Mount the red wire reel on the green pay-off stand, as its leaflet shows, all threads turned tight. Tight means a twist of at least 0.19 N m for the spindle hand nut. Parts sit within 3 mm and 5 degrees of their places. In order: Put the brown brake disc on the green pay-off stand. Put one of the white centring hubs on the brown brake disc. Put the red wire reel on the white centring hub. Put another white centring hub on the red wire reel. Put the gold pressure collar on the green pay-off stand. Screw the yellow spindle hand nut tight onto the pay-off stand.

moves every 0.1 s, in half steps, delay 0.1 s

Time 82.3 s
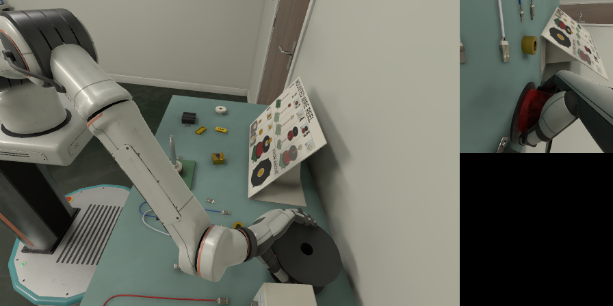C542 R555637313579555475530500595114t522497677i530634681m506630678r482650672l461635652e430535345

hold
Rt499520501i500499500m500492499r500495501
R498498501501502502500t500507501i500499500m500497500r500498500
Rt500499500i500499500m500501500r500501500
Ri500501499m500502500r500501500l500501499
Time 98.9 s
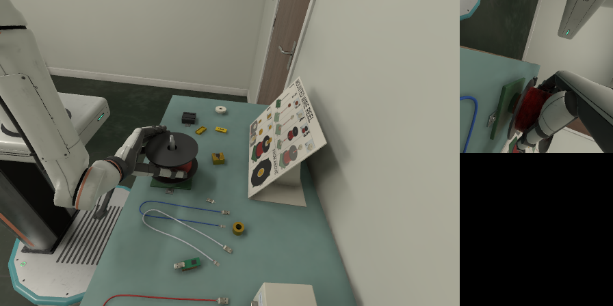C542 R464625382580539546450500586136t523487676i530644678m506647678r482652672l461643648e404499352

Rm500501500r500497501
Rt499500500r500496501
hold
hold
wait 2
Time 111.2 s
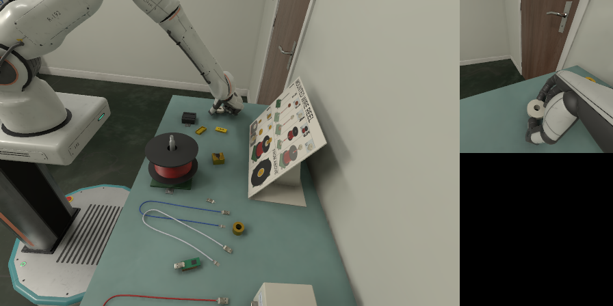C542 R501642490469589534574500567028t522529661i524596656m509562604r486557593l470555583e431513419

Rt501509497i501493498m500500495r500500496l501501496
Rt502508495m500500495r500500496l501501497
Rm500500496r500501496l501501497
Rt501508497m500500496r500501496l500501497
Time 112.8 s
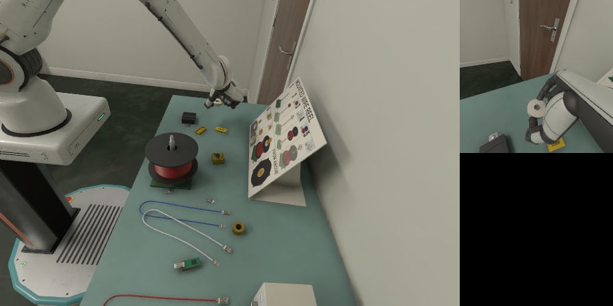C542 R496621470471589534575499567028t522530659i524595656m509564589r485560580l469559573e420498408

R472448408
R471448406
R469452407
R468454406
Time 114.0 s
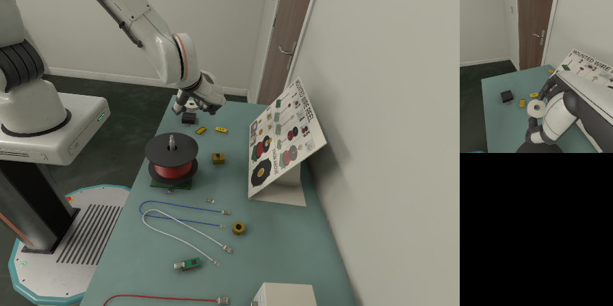C542 R475594409471589534575499567028t522530659i524595655m509564589r486561579l469559572e392481386

R458486404
R456498405
R460510412
R470522439
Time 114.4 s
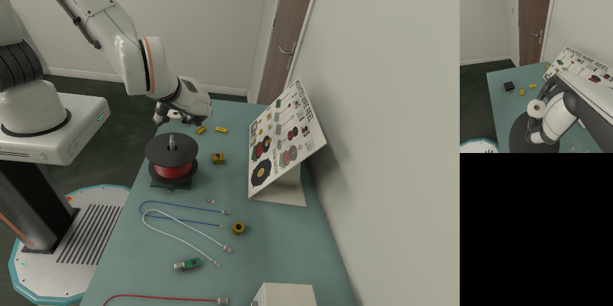C542 R466592389471589534575499567028t522530659i524595655m509564589r486561579l469559572e388480382

R484528466500498503500
R492520488
hold
R498500501498498501500
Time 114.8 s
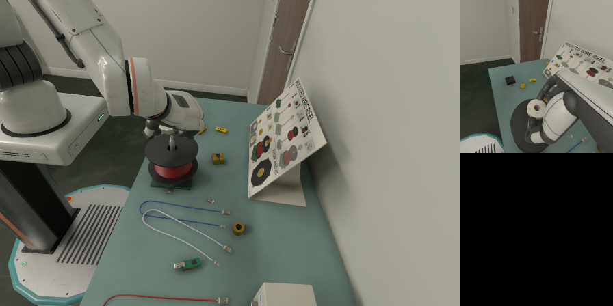C542 R463596382470589534574499567028t522530659i524595655m509564589r486561579l469559572e390482378

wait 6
R498500501
hold
hold
hold
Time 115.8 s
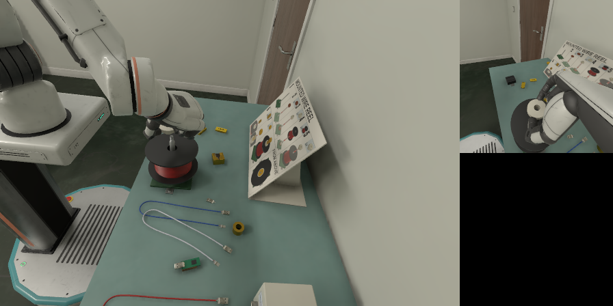C542 R463597382469589534574500568028t522530659i524595655m509564589r486561579l469559572e390482378

R504508505502500499500
R508518509504500499500t502508499
R505526506
R501530502
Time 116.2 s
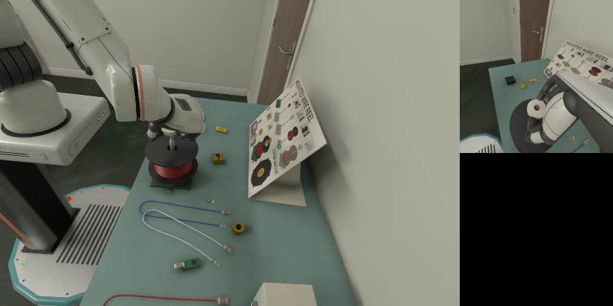C542 R465599383469588535574499568028t523530659i524595655m509564589r486561579l469559572e392483377

R498532501502500499500
R498534501
R500538500
R497538500
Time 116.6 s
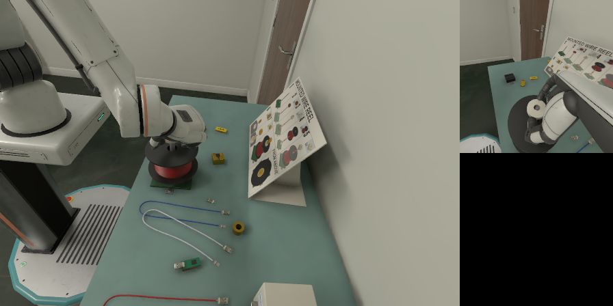C542 R465607384469588536574498568028t523530660i524595655m509564589r486561579l469559572e397485374

R497534500
R498522501
R498512501
hold
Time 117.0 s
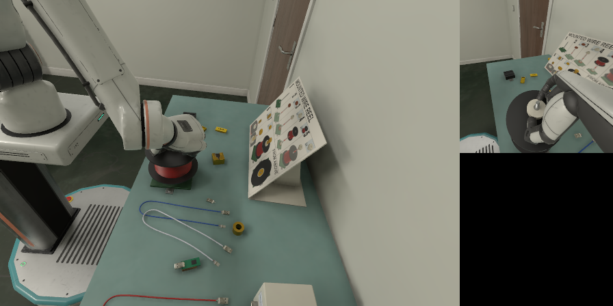C542 R465613383469588536574498568028t524530659i524595655m509564589r486561579l469559572e400487372

hold
R498500501500500500500
hold
R498500501
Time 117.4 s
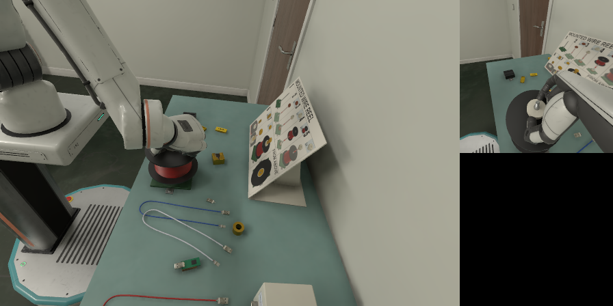C542 R465613383469588536574499568028t525530659i524595655m509564589r486561579l469559572e400487372

hold
R498498501500500500500
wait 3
Rt498507498
R497502500t500503499i501497499
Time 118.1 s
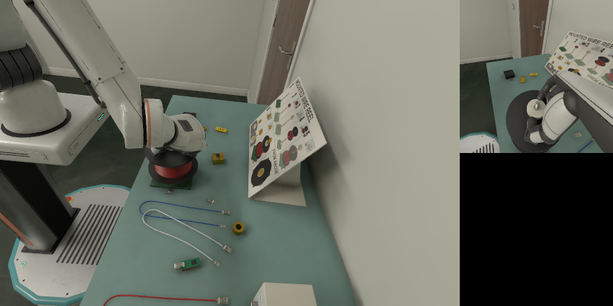C542 R465613383469588535574499568028t524530660i524595655m509564589r486561579l469559572e400487372

R497504500502500499500t501500500i500500501
R497504500t500500501i500501500r501500500l499500500
Rt498498505i500501500
Rt499498505i500502499
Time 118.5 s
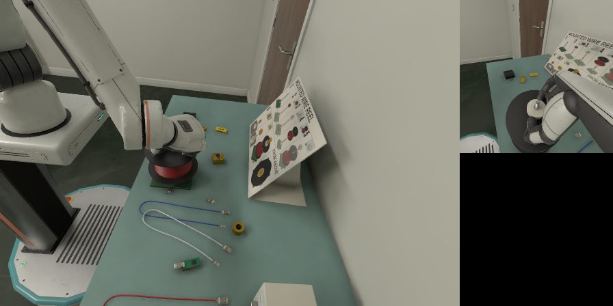C542 R465613383469588536574498568029t525529659i524596656m509564589r486561579l469559572e400488372

Rt498495508i499503499r499500500l501500500
Rt502490510i498507508m500499506r499497504l502498505
Rt500489508i498505507m500497510r499497509l501499505
Rt496494503i499505506m500498511r500500506l501498508
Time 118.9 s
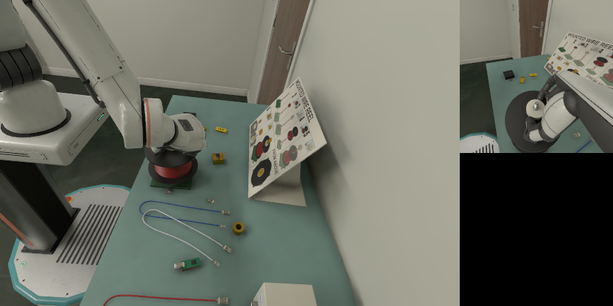C542 R466612383469588536574499567032t527529665i523601658m509563591r486560581l469558574e400487372

Rt489493500m500500508r500500503
Rt489496499m500501505r500500503l501499505
R493514504502500496500t490492500m500501503l501499503
R494506502t488493500m500500502r500500503l501500502
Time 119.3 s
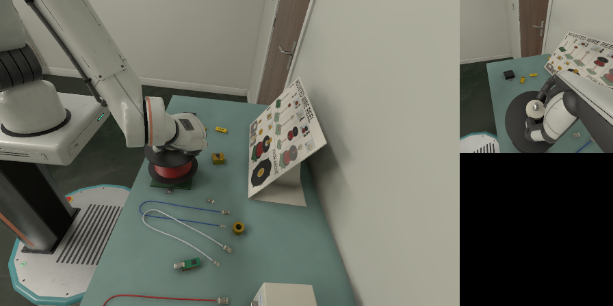C542 R465612383468588535574499568033t525529665i522606664m509562603r486558588l469556582e400487372

R497496500t489493500r500500503l501500501
R500482497t491492500
R502466493r500499502l500500501
R514458482t502500501r500499502
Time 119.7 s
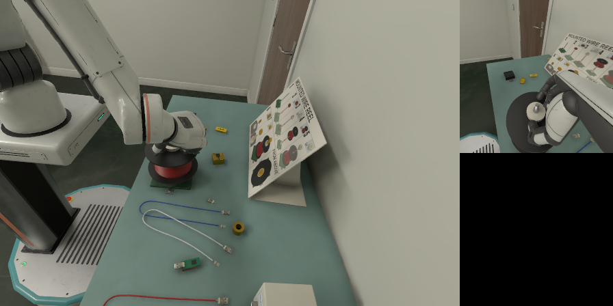C542 R465610383469588535574499568039t515523664i522606664m509562605r486558592l470556584e399486373

R535462464500502500500t506504500
R555476444500506500500t507506498
R568488429500510500500
R573500422500512500500
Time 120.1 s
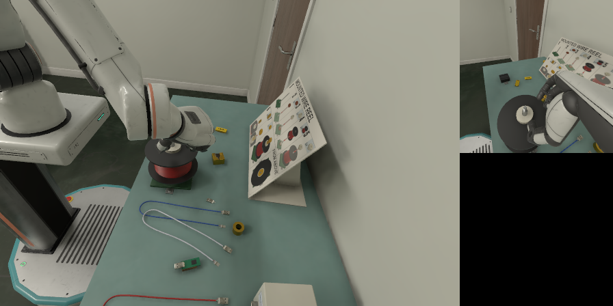C542 R473603376471589536575498566037t520525664i522606664m509562605r486557594l470556585e400487371

R576510420500514500500
R571522424497514500500
R570530425497514500500
R571538427497516497500
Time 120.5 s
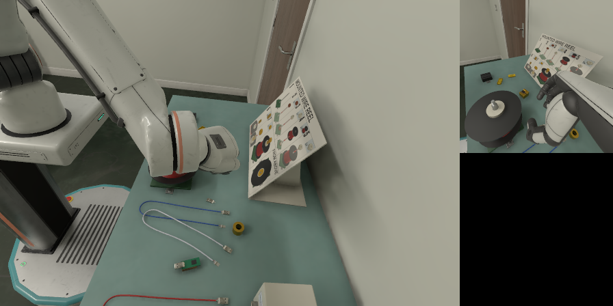C542 R489605359473588539581499559035t522527663i522606664m509562605r486557594l470556585e410497361

R570546428497516497500
R565552432497514497500
R562558434497514497500
R559564437496516498500
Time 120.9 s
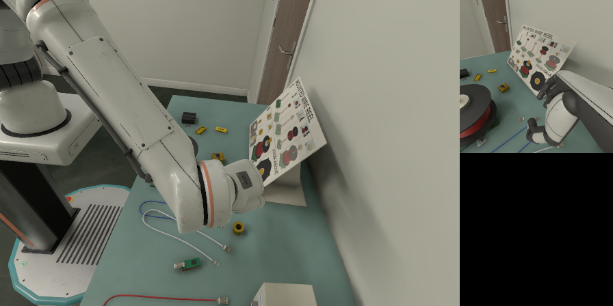C542 R505614343477588541586499550035t522527663i522606664m509562605r486557594l470556585e420513351

R558568441496514498500
R545560455497510497500
R532548469497506497500
R517528485496504495500
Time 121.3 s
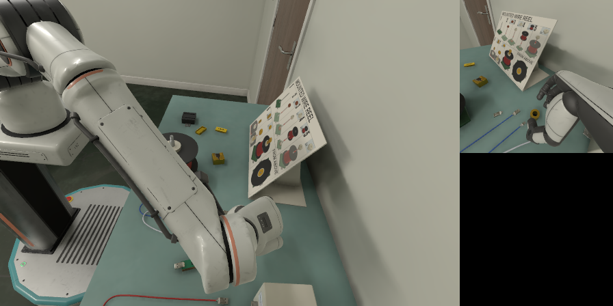C542 R517628330479588542590501543035t522527663i522606664m509562605r486557594l470556585e427533343

hold
R498500501
hold
hold
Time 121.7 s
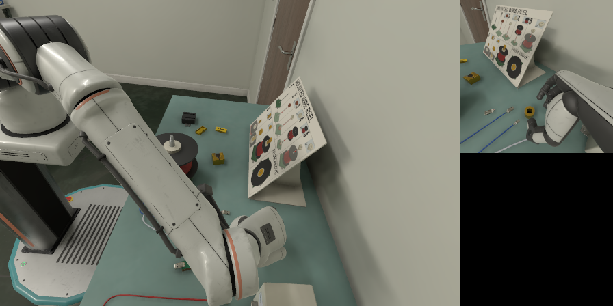C542 R519632328482589542591500541035t522527663i522606664m509562605r486557594l470556585e428536342

hold
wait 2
R500498503
hold
hold
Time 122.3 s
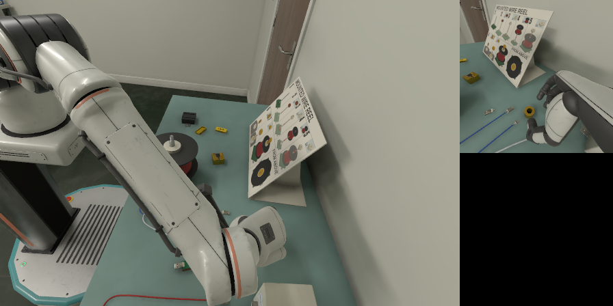C542 R520632328482589541591500541035t522527663i522606664m509562605r486557594l470556585e428536343

R497500503t500500499i500499499
R495510507t501505492i501495492
R495522512
R493534519t501504495i501496496
R492540521t501502499i501496500
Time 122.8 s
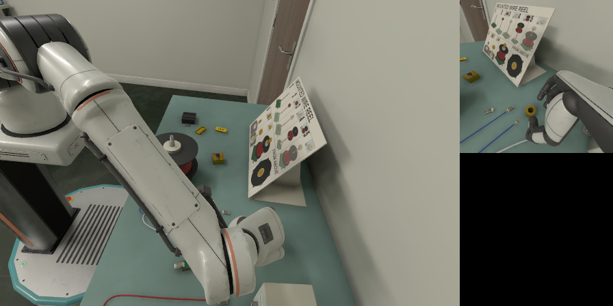C542 R519635329482589541591500541028t522532656i523601657m509562605r486557594l470556585e428536343

R490534516t501502500i501495500
R492522512500500500500t501502500i501495500
R495510507t500502500i500495500
Rt500505500i500495500
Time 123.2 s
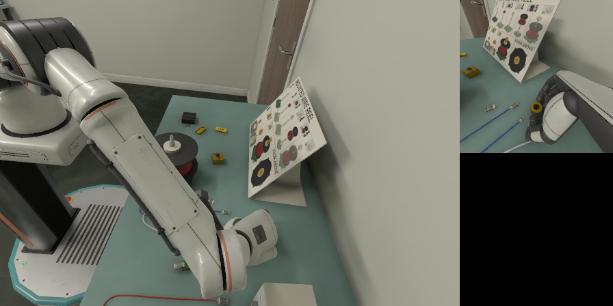C542 R518642333482589542591500541023t524534655i524595657m509562605r486557594l470556585e429537343

R498496501t500505500i500495500
Rt501504500i501495500
Rt501503500i501494500
Rt500503500i500498500
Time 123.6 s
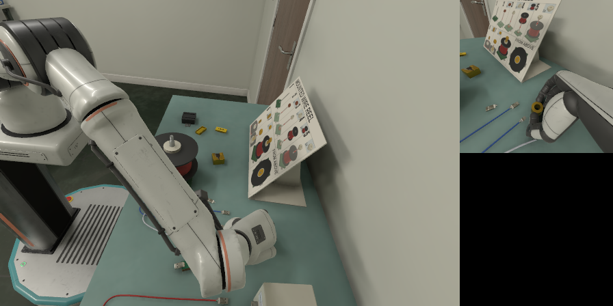C542 R518642333482589541591500541015t524539655i525590657m509562605r486557594l470556585e429537343

Rt500500499i500498499
Rt500502498i501496498m500500497r500500497l501500497
Rt500505497i501493496m500500495r500500496
Ri501494497r500500496l501501496
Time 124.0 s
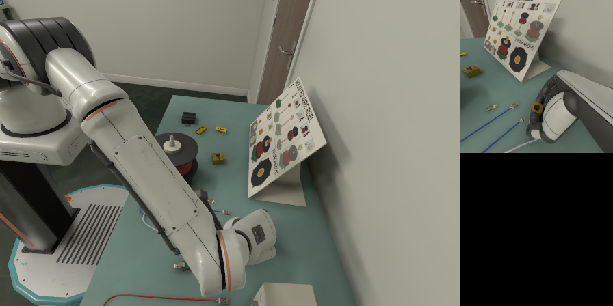C542 R518643333482589541591500541014t524540655i525588657m509562604r486557593l470556584e429537343

Rt501508498i501493498m500500495r500500496l501501496
Ri501493498m500500496r500500496
Rm500500496r500501496l500501497
Rm500500496r500501496l500501497
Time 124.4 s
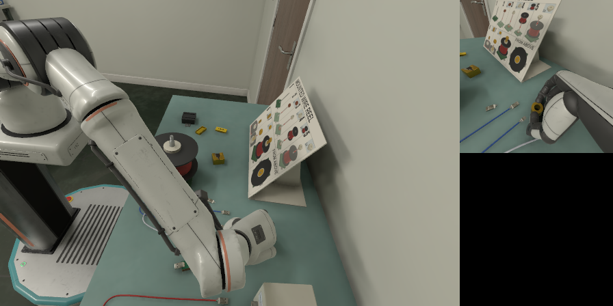C542 R518643333482589541591500541012t524541655i525587657m509562597r486557587l470557579e429537343

R498494501m500500496r500501496l500501497
R498480501m500500496r500501496l500501497
R498458501m500501496l500501497
R498430501500504500500r499501497l500501497
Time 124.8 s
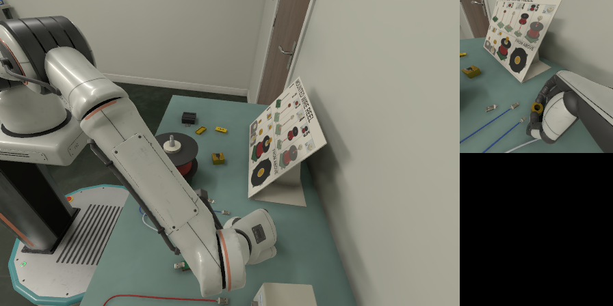C542 R518641333482589542591500541012t524541655i525587657m509562592r486558582l470558575e429536344

R497406500498508501500m500502498r499502498
R493402495498510501500
R486410491501512502500
R473412478501514502500
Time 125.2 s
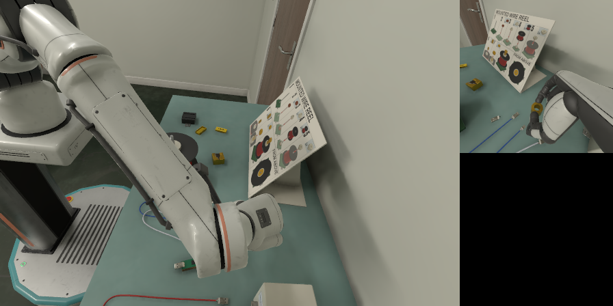C542 R517624333484589542593500536013t524541655i525587657m509564589r486560580l469559572e425524346

R461408465500516500500
R453406456500516500500
R453414456501514502500
R461432465501510502500
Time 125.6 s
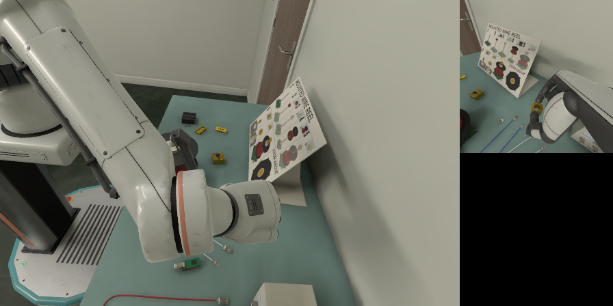C542 R510605326489589543597500525013t524541655i525587657m509564589r486560580l469559572e415510348

R473454476501506502500
R486478491
hold
hold
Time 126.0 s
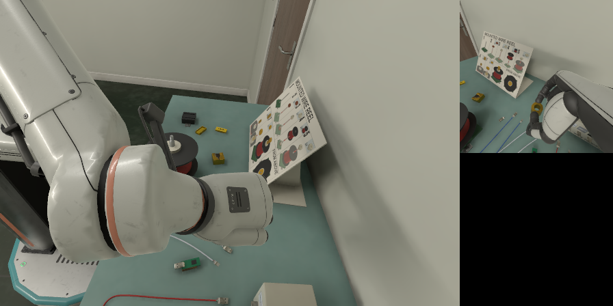C542 R504594320492589545598500519013t524541655i525587657m509564589r486560580l469559572e409504349

R498498501
hold
B500505500
B500514500
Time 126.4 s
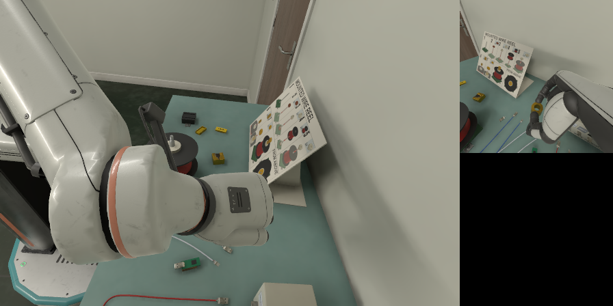C542 R504594320491589545598500519013t524541655i525587657m509564589r486560580l469559572e409505349

B499524500
B499533500
B498542500
B498549500
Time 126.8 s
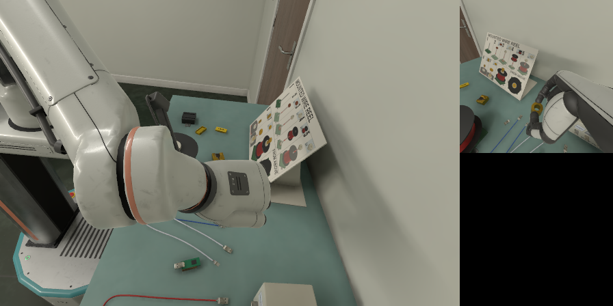C542 R504594329491589545598500519013t524541655i525587657m509564589r486560580l469559572e409505358

B498556500
B499561500
B498565500
B498567500
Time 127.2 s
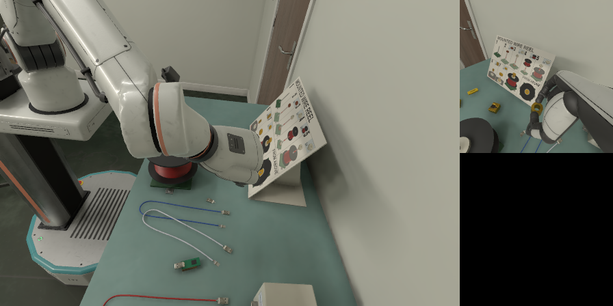C542 R504594353491589545598500519013t524541655i525587657m509564589r486560580l469559572e409505382

B498568500
B498568500
B498566500
B498563500
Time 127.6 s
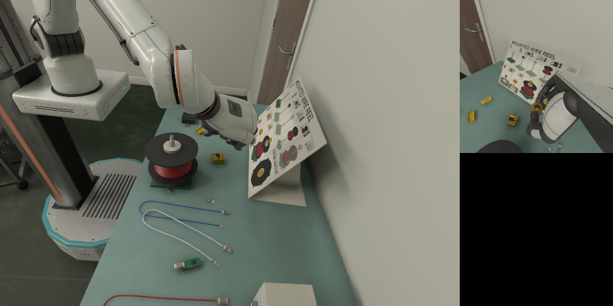C542 R504594383491589545598500519013t524541655i525587657m509564589r486560580l469559572e409505411

B498558500
B498553500
B499546500
B499537501
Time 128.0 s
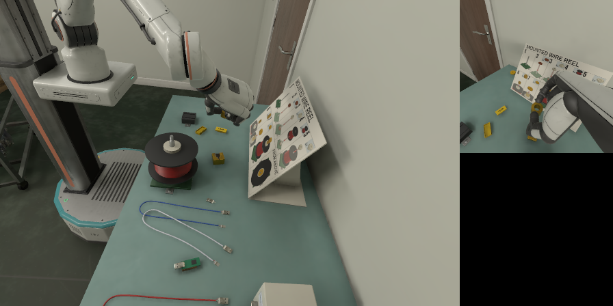C542 R504594409491589545598500519013t524541655i525587657m509564589r486560580l469559572e409505437

B499528501
B499519500
B500509499
hold
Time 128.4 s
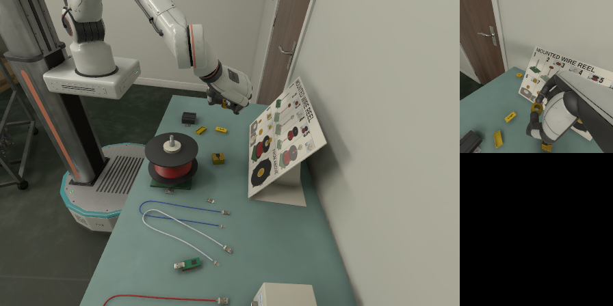C542 R504594422491589544598500520013t524541655i525587657m509564589r486560580l469559572e409505450

hold
hold
hold
hold
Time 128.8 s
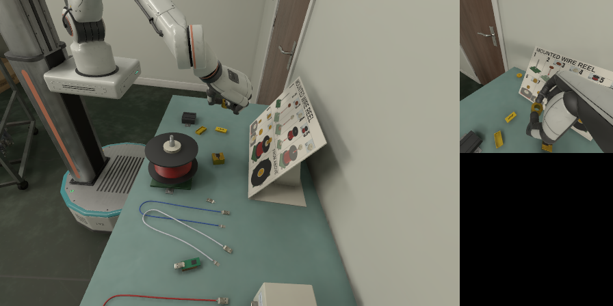C542 R504594422491589545598500519013t524541655i525587657m509564589r486560580l469559572e409505451

hold
R484496488500502500500
R466494471500506500500
R444492448500516500500
